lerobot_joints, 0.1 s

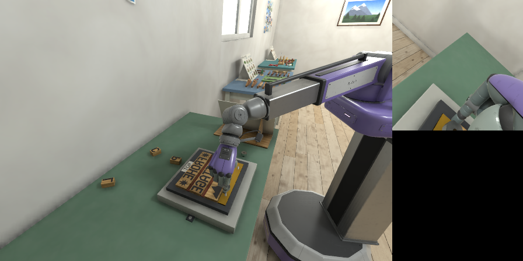R joints -29 81 194 31 -57 -56, 648 440 88, 0 0 -100, 28 96 0, 5, tips 15 28 121, 16 63 122, 7 33 71, -8 29 65, -17 31 57. Torso joints 713. Base. Camera 686 889 536, 11 -87 -48, -99 -12 -1
{"j1.pos": -29.4, "j2.pos": 81.1, "j3.pos": 194.2, "j4.pos": 30.5, "j5.pos": -56.6, "j6.pos": -55.6, "grip.pos": 6, "thumb_x.pos": 15.4, "thumb_y.pos": 27.9, "thumb_z.pos": 121.5, "index_x.pos": 15.9, "index_y.pos": 63.4, "index_z.pos": 122.2, "middle_x.pos": 6.7, "middle_y.pos": 32.8, "middle_z.pos": 70.6, "ring_x.pos": -7.9, "ring_y.pos": 28.9, "ring_z.pos": 64.6, "little_x.pos": -17.3, "little_y.pos": 31.4, "little_z.pos": 56.8, "t1.pos": 713.5, "forward.pos": 0.0, "left.pos": 0.0, "turn_left.pos": 0.0}

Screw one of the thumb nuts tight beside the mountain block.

{"j1.pos": -29.5, "j2.pos": 80.9, "j3.pos": 196.7, "j4.pos": 30.2, "j5.pos": -56.9, "j6.pos": -55.9, "grip.pos": 0, "thumb_x.pos": 16.0, "thumb_y.pos": 38.6, "thumb_z.pos": 118.3, "index_x.pos": 17.4, "index_y.pos": 52.8, "index_z.pos": 119.5, "middle_x.pos": 6.7, "middle_y.pos": 32.8, "middle_z.pos": 70.5, "ring_x.pos": -8.0, "ring_y.pos": 29.0, "ring_z.pos": 63.8, "little_x.pos": -16.9, "little_y.pos": 31.5, "little_z.pos": 57.3, "t1.pos": 713.5, "forward.pos": -0.1, "left.pos": -0.2, "turn_left.pos": 0.0}
